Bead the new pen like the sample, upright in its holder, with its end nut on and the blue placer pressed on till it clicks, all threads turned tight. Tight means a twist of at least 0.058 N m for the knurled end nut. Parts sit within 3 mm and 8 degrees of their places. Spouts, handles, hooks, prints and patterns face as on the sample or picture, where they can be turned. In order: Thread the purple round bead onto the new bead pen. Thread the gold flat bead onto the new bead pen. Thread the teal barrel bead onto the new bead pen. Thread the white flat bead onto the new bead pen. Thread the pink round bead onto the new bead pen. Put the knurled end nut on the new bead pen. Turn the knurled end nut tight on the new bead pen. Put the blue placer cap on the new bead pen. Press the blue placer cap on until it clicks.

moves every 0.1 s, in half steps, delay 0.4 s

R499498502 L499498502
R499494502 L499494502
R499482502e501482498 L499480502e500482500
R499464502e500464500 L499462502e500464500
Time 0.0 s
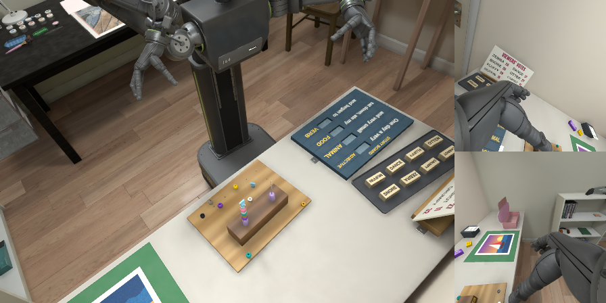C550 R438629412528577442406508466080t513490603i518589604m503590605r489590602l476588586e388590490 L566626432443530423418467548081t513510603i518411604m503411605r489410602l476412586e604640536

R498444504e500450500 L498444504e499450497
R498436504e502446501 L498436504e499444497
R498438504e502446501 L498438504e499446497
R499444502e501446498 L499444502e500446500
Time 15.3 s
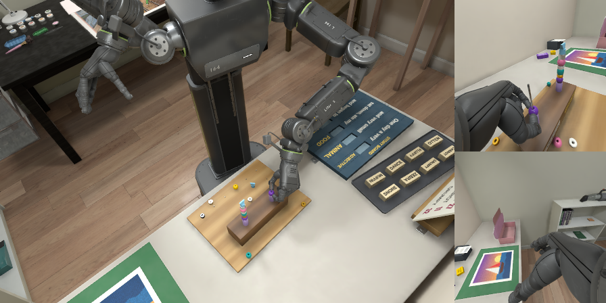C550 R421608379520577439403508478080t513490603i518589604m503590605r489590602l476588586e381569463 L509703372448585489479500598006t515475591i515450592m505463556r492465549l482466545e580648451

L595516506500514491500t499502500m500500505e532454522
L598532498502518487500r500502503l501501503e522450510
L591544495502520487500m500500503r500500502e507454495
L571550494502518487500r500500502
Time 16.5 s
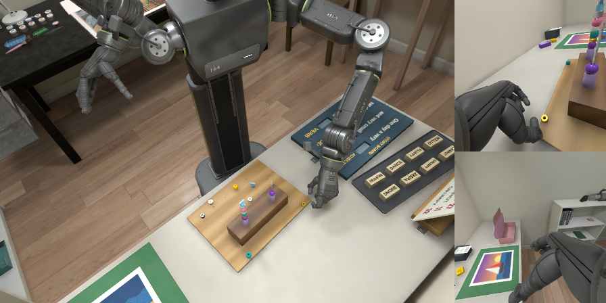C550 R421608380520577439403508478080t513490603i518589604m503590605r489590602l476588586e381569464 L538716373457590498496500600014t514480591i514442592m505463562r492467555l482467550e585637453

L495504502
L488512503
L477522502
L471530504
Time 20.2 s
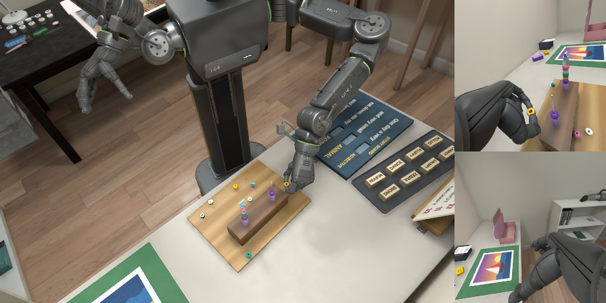C550 R421608380520577439403508478080t513490603i518589604m503590605r489590602l476588586e381570464 L516689372458591498496501600005t515474590i516452592m505462553r491465548l482466544e583629449

Lm500501502r500500501l500501501
hold
Lm500501502r500501502l501501502
hold
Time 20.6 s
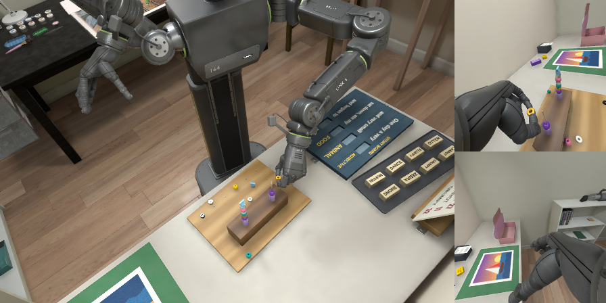C550 R421608379520577439403508478080t513490603i518589604m503590605r489590602l476588586e381570464 L512685372458591498496500600005t515474590i515452592m505462553r492464547l482465543e582627448

hold
L490500502
L479502501
L477510502
L484518501
L490530502
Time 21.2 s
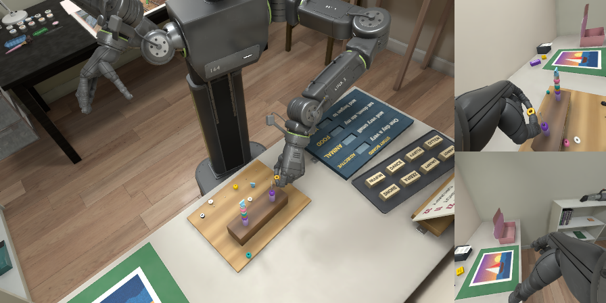C550 R421608380520577439403508478080t513490603i518589604m503590605r489590602l476588586e381570464 L512685372458591498496500600004t515474590i515452592m505463556r492465550l482466545e582627448

L496540503
L501552503e490528493
L501560503e491534496
L501554503500500500500
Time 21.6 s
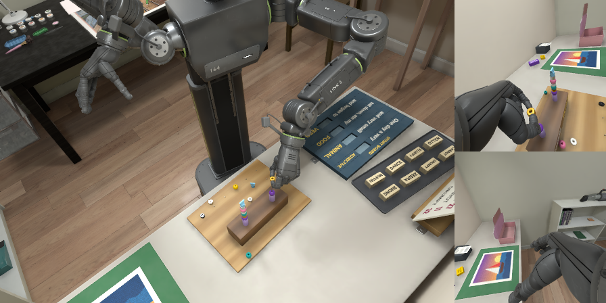C550 R421609379520577439403508478080t513490603i518589604m503590605r489590602l476588586e381570464 L508687372458591498496500600004t515474590i515452592m505463556r492465550l482466545e580629446

L498542504
L501522503
L501510503
hold
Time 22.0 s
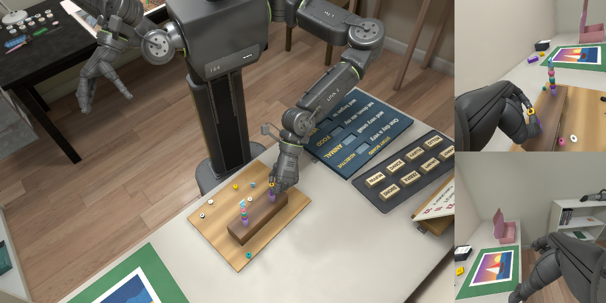C550 R421608379520577439403508478080t513490603i518589604m503590605r489590602l476588586e381569464 L508697372458591498496500600004t515474590i515452592m505463556r492465550l482466545e578635445

hold
hold
Rm500499500
Ri498500500m500487500r500493501l500499501
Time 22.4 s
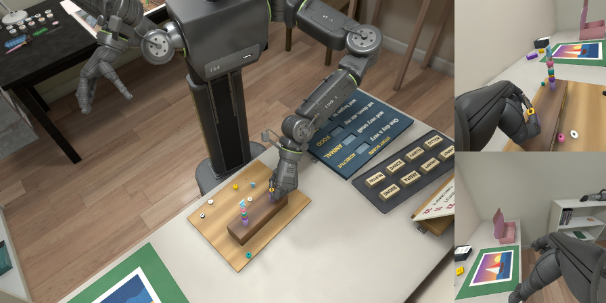C550 R421608379520577439403508478080t513490603i518589604m503590605r489590602l476588586e381569464 L508700372458591498496500600004t515474590i515452592m505463556r492465550l482466545e578637445

Ri497500500m500460488r500468497l501483506
Ri496500500m501454471r501447475l505456499
Ri497500500m502465461r502455458l506448476
Rm502485469r501478462l504465460
Rl501489467
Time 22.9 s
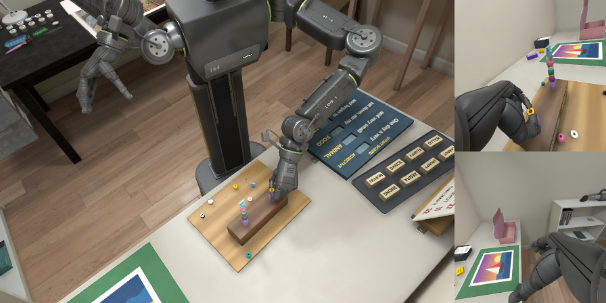C550 R421608379520577439403508478073t513490603i515589604m503561600r490568602l477577590e381569464 L508700372458591498496500600004t515474590i515452592m505463556r492465550l482466545e578637445

Rl500499486
Rr500500498l500501496
R502502501500498500500t500505501i500495501r500500496l500500498 Lt500499499i500502499
R502508496500492500500t500509500i499490499 Lt500501500i500501500
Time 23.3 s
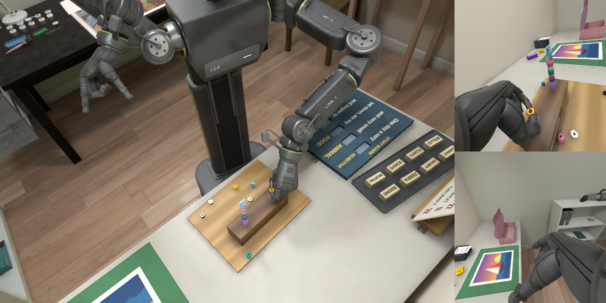C550 R421608379520577439403508478061t513489603i513589604m505537564r491534561l482532555e381569464 L508700372458591498496500600004t515474590i515452592m505463556r492465550l482466545e578637445

R504520487499482502500t500511495i500488494 L505498503i500499500
R508534475499472502500t500513489i500487487 L514496502t500502500i500498500
R510546465498462504500t500512487i500490488 L532490507499498502500t500502500i500497500
R515554460498458504500t500512491i500490493 L555484511496492503500t500503500i500497500
